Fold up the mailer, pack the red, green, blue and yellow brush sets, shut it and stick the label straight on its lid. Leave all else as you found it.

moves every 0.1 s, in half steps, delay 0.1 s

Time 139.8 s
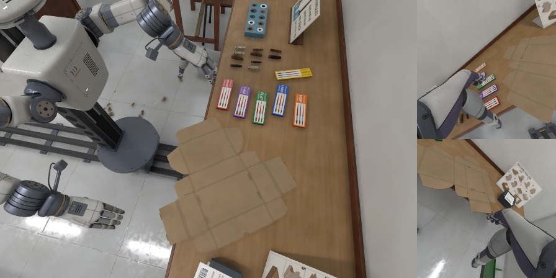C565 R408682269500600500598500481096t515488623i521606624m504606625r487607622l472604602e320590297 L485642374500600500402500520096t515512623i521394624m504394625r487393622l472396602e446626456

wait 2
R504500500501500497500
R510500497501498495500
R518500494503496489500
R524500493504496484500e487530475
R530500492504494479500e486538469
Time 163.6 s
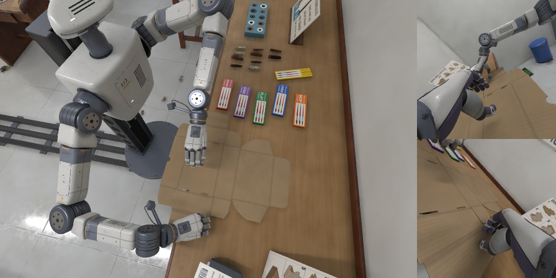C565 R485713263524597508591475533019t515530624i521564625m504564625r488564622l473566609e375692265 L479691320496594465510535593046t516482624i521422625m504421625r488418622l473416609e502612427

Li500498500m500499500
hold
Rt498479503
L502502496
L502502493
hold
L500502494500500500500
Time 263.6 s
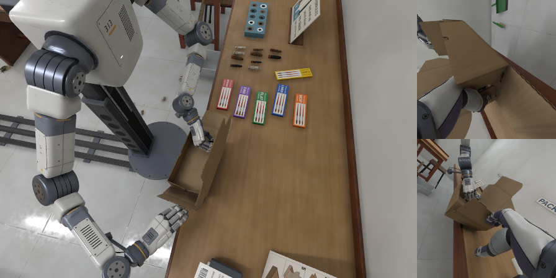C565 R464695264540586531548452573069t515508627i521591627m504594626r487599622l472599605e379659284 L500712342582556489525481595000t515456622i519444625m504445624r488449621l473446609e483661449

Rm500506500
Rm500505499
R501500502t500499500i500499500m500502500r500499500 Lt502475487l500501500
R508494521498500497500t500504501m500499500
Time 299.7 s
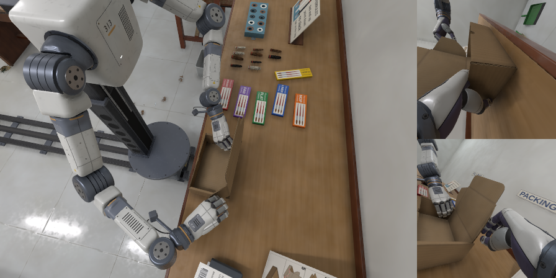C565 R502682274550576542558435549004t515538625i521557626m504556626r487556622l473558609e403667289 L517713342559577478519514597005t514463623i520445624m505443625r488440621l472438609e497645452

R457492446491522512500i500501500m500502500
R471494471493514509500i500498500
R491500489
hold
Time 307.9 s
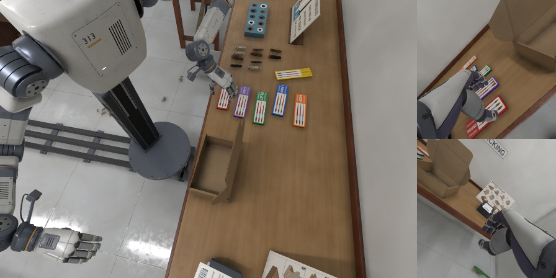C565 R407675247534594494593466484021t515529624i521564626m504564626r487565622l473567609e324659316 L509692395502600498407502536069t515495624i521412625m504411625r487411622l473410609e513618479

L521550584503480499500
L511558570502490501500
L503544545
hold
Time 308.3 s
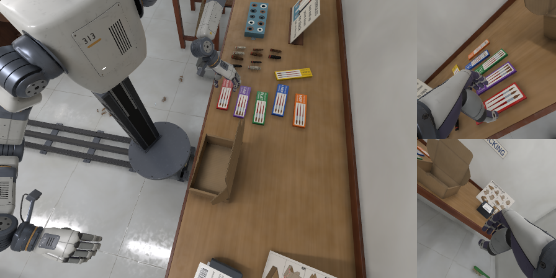C565 R407675247534594494593466484021t515529624i521564626m504564626r487565622l473567609e324659316 L514700411501600500402501522070t515496624i521411625m504411625r487410622l472408608e507613488

hold
hold
hold
hold
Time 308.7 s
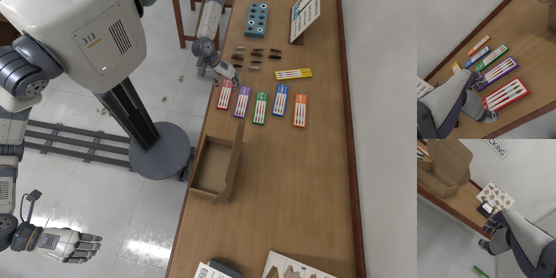C565 R407675247533594494593466484021t515529624i521564626m504564626r487565622l473567609e324659316 L514702414501600500402501521070t515496624i521411625m504411625r487410622l472408608e507613489

hold
L501500498
hold
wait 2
L498534499e512516482
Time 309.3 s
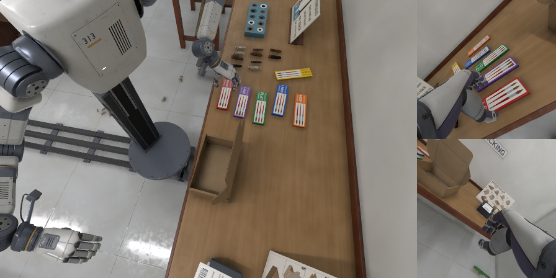C565 R407675247533594494593466484021t515529624i521564626m504564626r487565622l473567609e324659316 L514702413501600500402501521070t515496624i521411625m504411625r487410622l472408608e507613489

L498564499500498500500
L499570497
L498550499
L498528499
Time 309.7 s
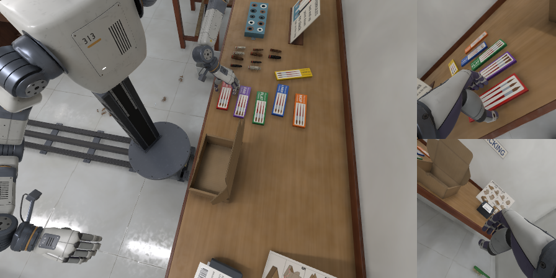C565 R407675247533594494593466484021t515529624i521564626m504564626r487565622l473567609e324659316 L514711413501600500402501521070t515496624i521411625m504411625r487410622l472408608e509618485

hold
hold
Lr500502500l500502501
Lt500495500i500502500m500501500
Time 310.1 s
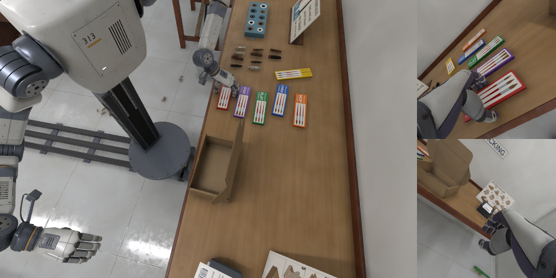C565 R407675247533594494593466484021t515529624i521564626m504564626r487565622l473567609e324659316 L514715413501600500402501521070t515496624i521411625m504411625r487410622l472408608e510620483

Lt500497500m500502500r500502500
Lt500495500i500503500
Li500504500m500504500r500503500l500503500
Lt500496500i500502500m500501500r500503500
Lt500499500i500502500m500503500
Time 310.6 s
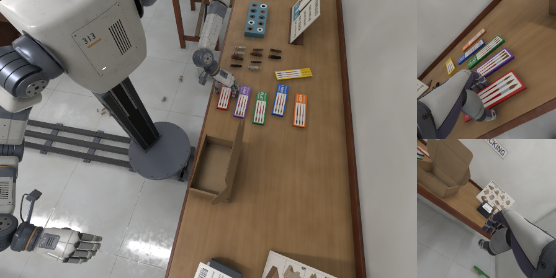C565 R407675247533594494593466484021t515529624i521564626m504564626r487565622l473567609e324659316 L514715413501600500402501521063t515491625i521414625m504413625r487413622l473411609e510620484

Lt500496500i500503500m500501500
Lt500498500m500504500r500503500l500503500
Lt500496500m500501500
Li500504500m500504500r500504500l500505500
Li500502500m500501500r500504500
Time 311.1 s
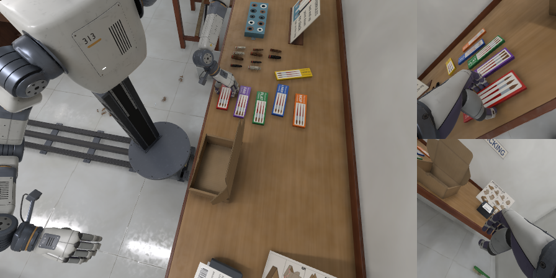C565 R407675247533594494593466484021t515529624i521564626m504564626r487565622l473567609e324659316 L514715413501600500402501521055t515487625i521418625m504417625r488417622l473416609e510620484

Lt500492499i500505499m500502499r500505500l500504500
Lt501486498i500506499m500503499r500502500
Lt501486498i500506499
L500498500t500485498i500508500m500504500r500502500l500503500
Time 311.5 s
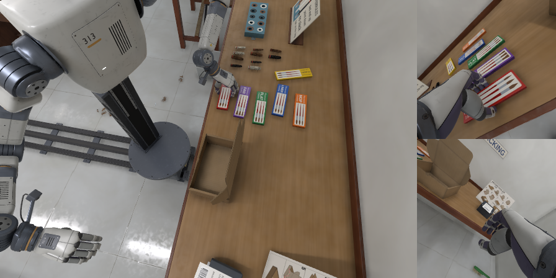C565 R407675247533594494593466484021t515529624i521564626m504564626r487565622l473567609e324659316 L514715413501600500402501521051t516485624i521420625m504419625r487419622l473421609e510620484

L500490500i499509500m500505500
L502462494
L502432482
L504410462i500509499
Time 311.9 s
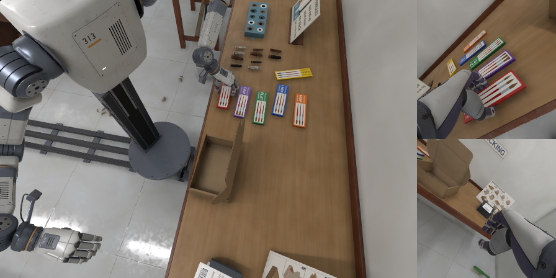C565 R407675247533594494593466484021t515529624i521564626m504564626r487565622l473567609e324659316 L514711412501600500402501521050t516484624i521420626m504420625r487420622l473423609e509619484

L503406442
L500424416500502500500e535512451
L497448397500504500500e548534421
L494468383500504500500e554548394
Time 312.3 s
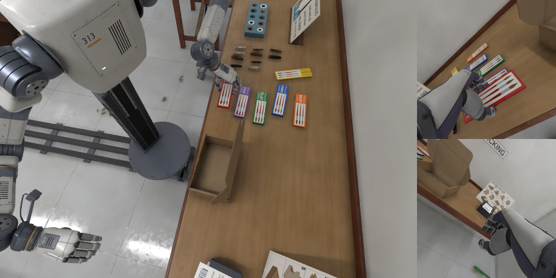C565 R407675247533594494593466484021t515529624i521564626m504564626r487565622l473567609e324659316 L514695400501600500402501521050t515485624i521420626m504420625r487420622l473423609e512617482

L492480379500504500500e547552382
L490486378500504500500e540548375
L489490380500504500500e530540376
L484492379500504500500e521538375
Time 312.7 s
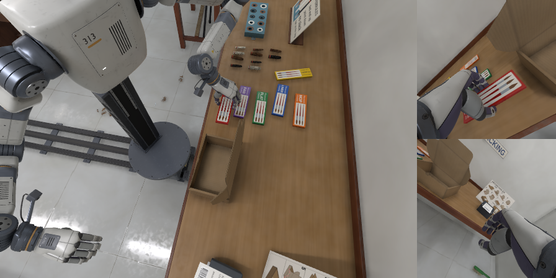C565 R407675247533594494593466484021t515529624i521564626m504564626r487565622l473567609e324659316 L512691377501600500403501524050t515485624i521420626m504420625r487420622l473423609e521626461

L482492380498504499500e511532375
L476496381e503530372
L473498381e493526373
L469502384e484526376
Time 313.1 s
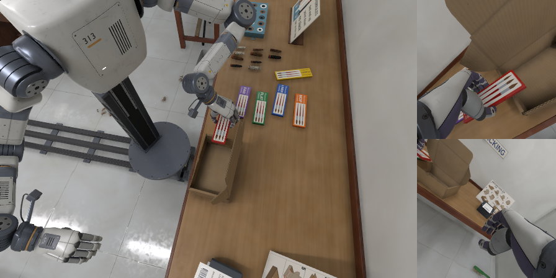C565 R407675247533594494593466484021t515529624i521564626m504564626r487565622l473567609e324659316 L509690354501600500403501526050t515485624i521420626m504420625r487420622l473423609e524632436

L468502382e477520379
L468502382t499486498e469516384
L471502385e464510387
L477514391e458512400
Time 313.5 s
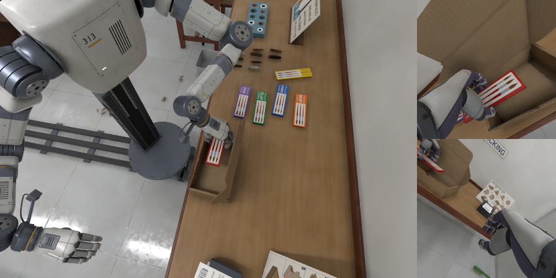C565 R407675247533594494593466484021t515529624i521564626m504564626r487565622l473567609e324659316 L503690331501600500403501526050t515485624i521420626m504420625r487420622l473423609e520636413

L485524403e460510416
L492520440
L498510474
hold
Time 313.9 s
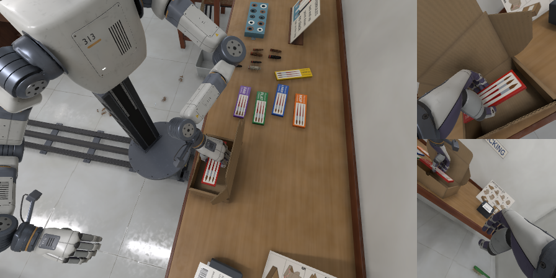C565 R407675247533594494593466484021t515529624i521564626m504564626r487565622l473567609e324659316 L500693315501600500403501526050t515485624i521420626m504420625r487420622l473423609e513638396

hold
hold
hold
L504536501
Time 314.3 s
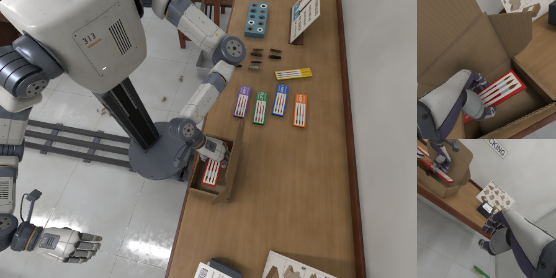C565 R407675247533594494593466484021t515529624i521564626m504564626r487565622l473567609e324659316 L500694315501600499403501526050t515485624i521420626m504420625r487420622l473423609e513638396

L509570501
L508592503
L504584501e479528498
L500566500
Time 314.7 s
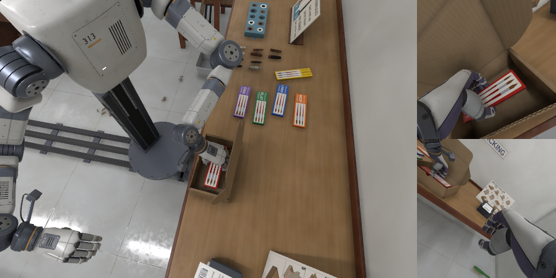C565 R407675247533594494593466484021t515529624i521564626m504564626r487565622l473567609e324659316 L501706315501600500403501526050t515485624i521420626m504420625r487420622l473423609e511643397

L500544500t500489498i500506499m500503499
L500522500t500496500i500502500m500501500r500501500
Lt500501500i500499500m500499500r500499500l500499500
L500502500t500502500i500498500m500498500r500497500l500497500
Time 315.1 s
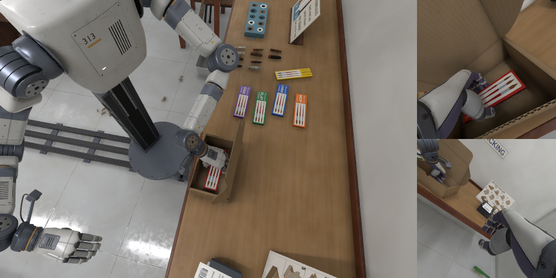C565 R407675247533594494593466484021t515529624i521564626m504564626r487565622l473567609e324659316 L501714315501600499403501526052t515486624i521420626m504419625r487420622l473423609e508646397

Lr500498500l500498500
L500500500t500502500i500497500m500497500r500497500l500497500
Lt500503500i500497500m500497500l500497500
Lt500503500i500498500m500499500
Lt500505500i500497500m500497500r500497500l500493500
Ll500492500
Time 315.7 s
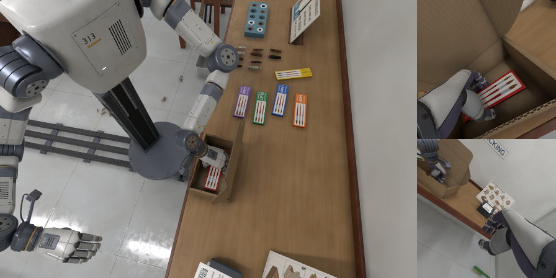C565 R407675247533594494593466484021t515529624i521564626m504564626r487565622l473567609e324659316 L501714315501600499403501526060t515490624i521416625m504416625r487415622l473418609e508646397

Lm500498500l500495500
hold
L500494500t500501500i500499500m500499500r500498500l500499500
L500468500
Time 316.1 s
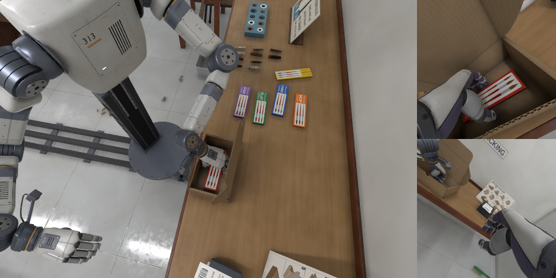C565 R407675247533594494593466484021t515529624i521564626m504564626r487565622l473567609e324659316 L501714315501600499403501526065t515493624i521413626m504413625r487413622l473411609e508646397

L500434500t500501500i500498500m500498500
L497404501i500499500e526462498
L493394507t500501500i500499500r500499500l500499500e528456497
L494406530
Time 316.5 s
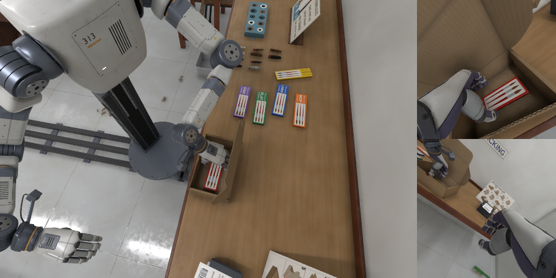C565 R407675247533594494593466484021t515529624i521564626m504564626r487565622l473567609e324659316 L501701315501600499403502526068t515494624i521412626m504412625r487411622l473410609e511642397

L501430560
L513460588502498501500
L523482606t500501500i500499500l500499500e539488593
L530494614e536486605
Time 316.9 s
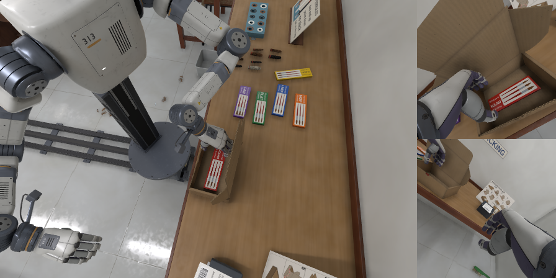C565 R407675247534594494593466484021t515529624i521564626m504564626r487565622l473567609e324659316 L502688328501600499403501525068t515495624i521412626m504411625r487411622l473409609e517637404

L532494615e531482612
L530496614502500501500e523480616
L530496614m500499500r500499500e517476619
L538498612e509468624
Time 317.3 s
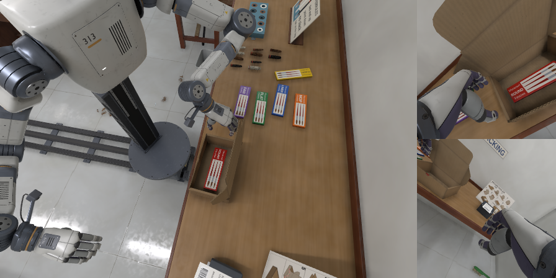C565 R407675247534594494593466484021t515529624i521564626m504564626r487565622l473567609e324659316 L507687350501600499403501525069t515495624i521411626m504411625r487411622l473409609e523634426

L547500606502498501500e502464624
L564504595e494458621
L577508587500498500500e487456614
L590512574500498500500e482458599
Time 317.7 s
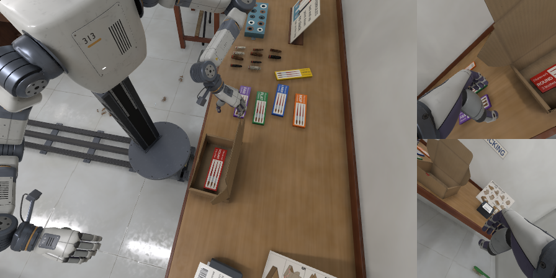C565 R407675247534594494593466484021t515529624i521564626m504564626r487565622l473567609e324659316 L518688369500600500403500524070t515495624i521411626m504411625r487410622l473410609e524627449

L597514564500496500500e482462582
L603516559e482462567
L600518555499498497500
L597526553499498497500
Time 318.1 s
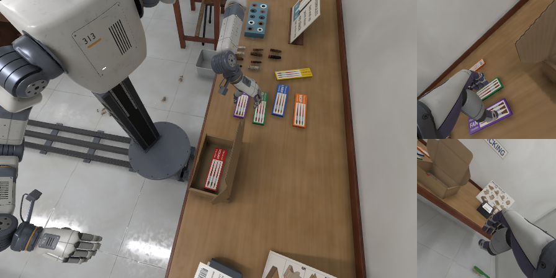C565 R407675247534594494593466484021t515529624i521564626m504564626r487565622l473567609e324659316 L536690382500600500403500522070t515495624i521411626m504411625r487410622l473410609e521619466

L588538549
L578552542
L562558534
L539544521
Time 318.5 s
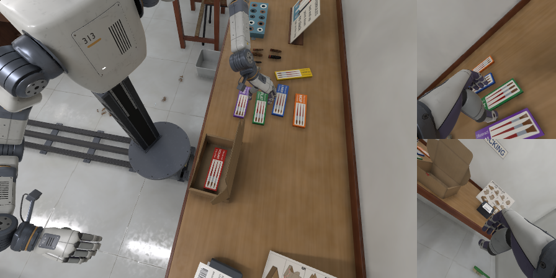C565 R407675247534594494593466484021t515529624i521564626m504564626r487565622l473567609e324658316 L552698391501600500402501522070t515495624i521411626m504411625r487410622l473410609e518617473

hold
hold
hold
hold
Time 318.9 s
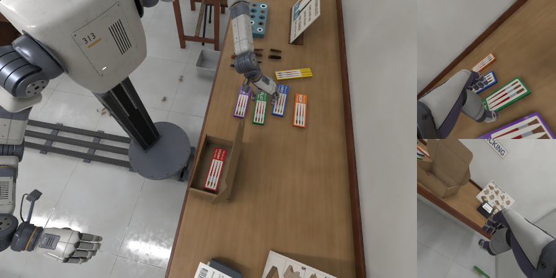C565 R407675247533594494593466484021t515529624i521564626m504564626r487565622l473567609e324658316 L556702393501600500402501522070t515495624i521411626m504411625r487410622l473410609e518618473

L498534499500498500500
L498564496500496500500
L496572495e506530473
L499550497
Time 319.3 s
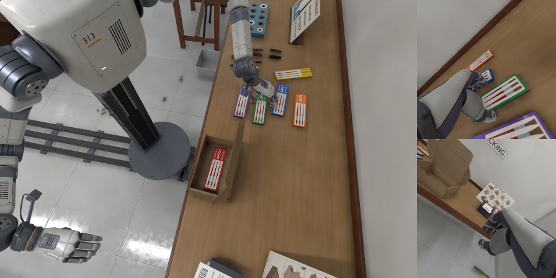C565 R407675247533594494593466484021t515529624i521564626m504564626r487565622l473567609e324658316 L555710392501600500402501520070t515495624i521411626m504411625r487410622l473410609e518621471

L500526500
hold
L499502502
Lr500503500l499501500
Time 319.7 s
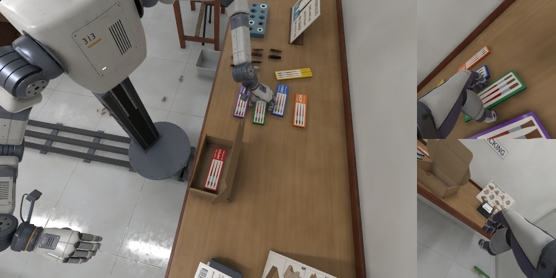C565 R407675247533594494593466484021t515529624i521564626m504564626r487565622l473567609e324659316 L555715392501600500402501520070t515495624i521411626m504411625r487410622l473410609e518624468

L500500500t501495500i500502500m500501500
Lt500498500m500502500
Lt500495500i500502500
Lt500498500i500504500m500504500r500503500l499499499
Lt500496500i500502500m500501500l499499499
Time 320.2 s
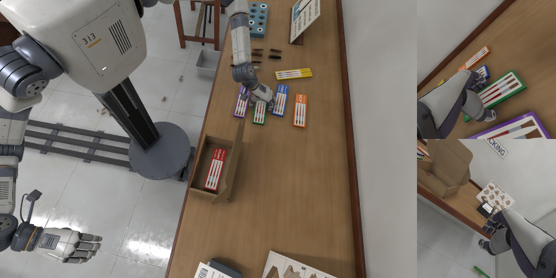C565 R407675247533594494593466484021t515529624i521564626m504564626r487565622l473567609e324659316 L555715392501600500402501520065t515492624i521413626m504412625r487413622l473414610e518624468

Lt500499500i500502500m500503500
Lt500501500
Lt500498500i500504500m500504500r500503500l499498499
Lt500495500i500502500m500501500l499500498
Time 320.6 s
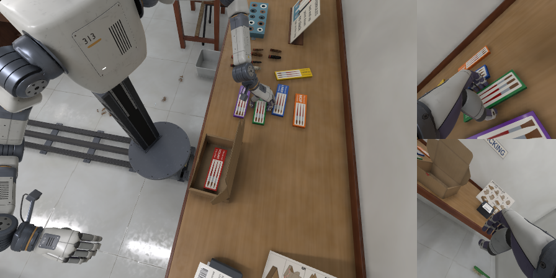C565 R407675247533594494593466484021t515529624i521564626m504564626r487565622l473567609e324659316 L555715392501600500402501520060t515490624i521416626m504416625r487416622l473416611e518624468

Lt500498500i500502500m500502500l499497498
Lt500495500i500503500m500502500l500499498
Lt500498500i500504500m500504500r500503500l500502499
Lt500495500i500502500m500501500r500505500l500506500
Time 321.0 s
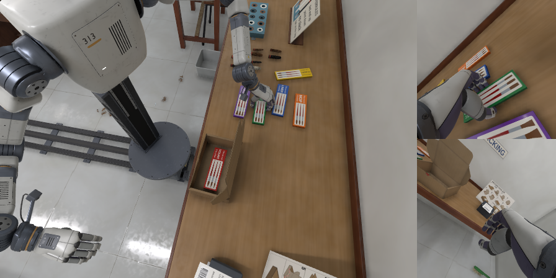C565 R407675247533594494593466484021t515529624i521564626m504564626r487565622l473567609e324659316 L555715392501600500402501520053t515486625i521419626m504418625r487418622l473416609e518624468

Lt501490499i500504500m500502500
Lt501485498i500506499m500502499r501502499
hold
Lt500485498i500509499m500505499l500502500
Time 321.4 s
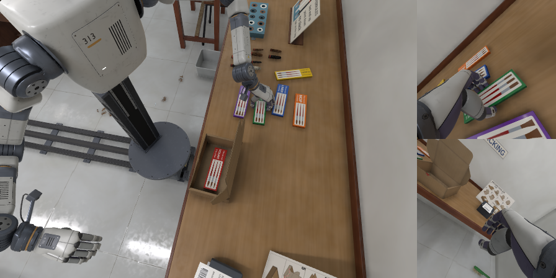C565 R407675247533594494593466484021t515529624i521564626m504564626r487565622l473567609e324659316 L555715392501600500402501520051t516485624i521419625m504419625r487420622l473421609e518624468

L500494500r500502500
L494466498t499486498
L485434497
L467410495
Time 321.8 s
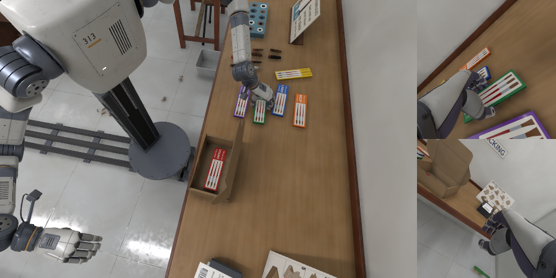C565 R408675247533594494593466484021t515529624i521564626m504564626r487565622l473567609e324659316 L555711392501600500402501520050t515484624i521420625m504420625r487420622l473423609e518623469

L448406492
L422420487500502500500
L403440483500504500500
L391462480500504500500e504500493
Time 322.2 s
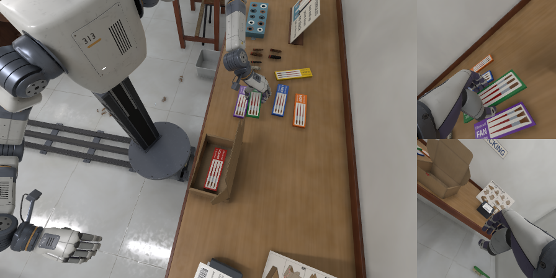C565 R407675247534594494593466484021t515529624i521564626m504564626r487565622l473567609e324659316 L543695390502600500402502521050t515484624i521420625m504420625r487419622l473423609e517618474

L387476475502506501500
L391484458
L402490442501504503500
L421494416499504502500e526552400
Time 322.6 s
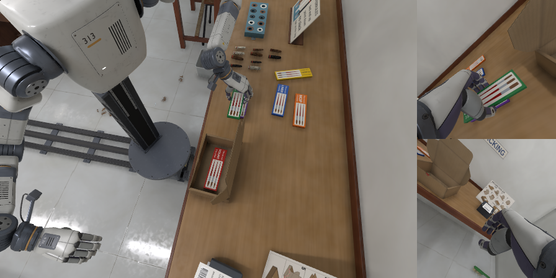C565 R407675247533594494593466484021t515529624i521564626m504564626r487565622l473567609e324659316 L522690384502600500403502524050t515484624i521420625m504420625r487419622l473423609e519620470

L443498397e527550381
L460502387e520546369
L467502384e510542370
L469502384500502500500e500536373
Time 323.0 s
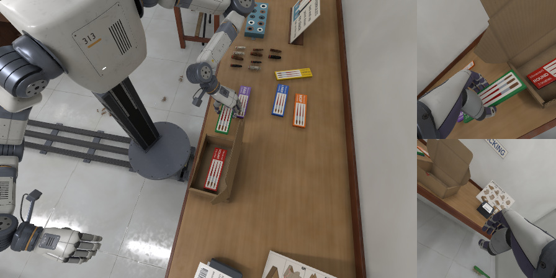C565 R407675247533594494593466484021t515529624i521564626m504564626r487565622l473567609e324659316 L512690365501600500403501525050t515484624i521420625m504420625r487419622l473423609e523630449

L469502384e492530375
L468500382e485524375
L469500384e477520379
L469502384e471516385
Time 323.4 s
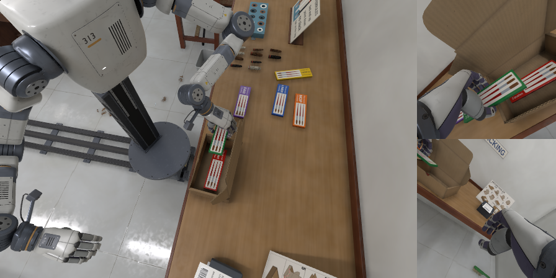C565 R407675247533594494593466484021t515529624i521564626m504564626r487565622l473567609e324658316 L506690343501600500403501526050t515484624i521420625m504420625r487419622l473423609e522636424

L471504385e464512387
L477514391e461508400
L485522403
L492520440
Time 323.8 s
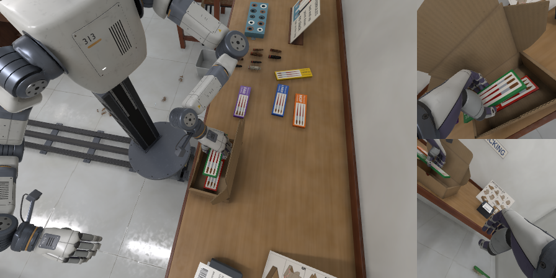C565 R407675247533594494593466484021t515529624i521564626m504564626r487565622l473567609e324659316 L500692321501600500403501526050t515484624i521420625m504420625r487419622l473423609e516638403

L499510476
hold
hold
hold
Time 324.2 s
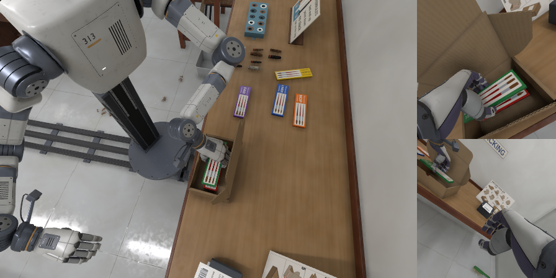C565 R407675247533594494593466484021t515529624i521564626m504564626r487565622l473567609e324659316 L500694315501600500403501526050t515484624i521420625m504420625r487419622l473423609e512639397

hold
L504530498
L508560498
L507578500
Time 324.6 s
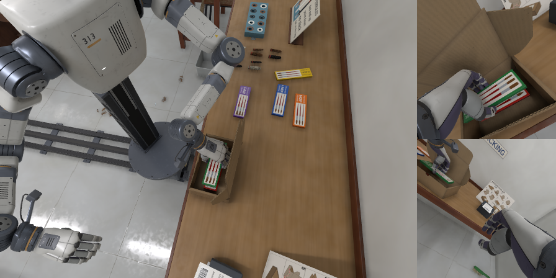C565 R407675247534594494593466484021t515529624i521564626m504564626r487565622l473567609e324659316 L501697315501600499403502526050t515484624i521420625m504420625r487419622l473423609e512640397

L503572499e483524501
L500556500e487516498
L500536500t500489499i500506500m501503500
L499520502t500496500i500502500m500501500r500501500
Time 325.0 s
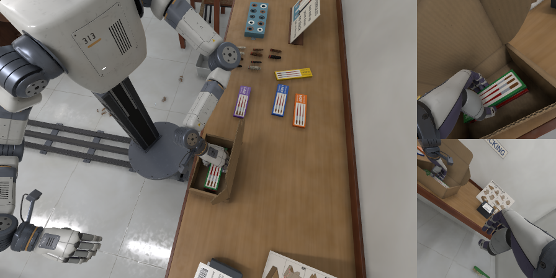C565 R407675247533594494593466484021t515529624i521564626m504564626r487565622l473567609e324658316 L501709315501600500403502526050t515484624i521420625m504420625r487419622l473423609e509645397

Lt500501500i500499500m500499500r500499500l500499500
Lt500502500i500498500m500498500r500498500l500498500
Lt500501500i500499500m500499500
Lt500502500i500498500m500497500r500497500l500497500
Lt500502500i500497500l500497500
Li500498500m500499500
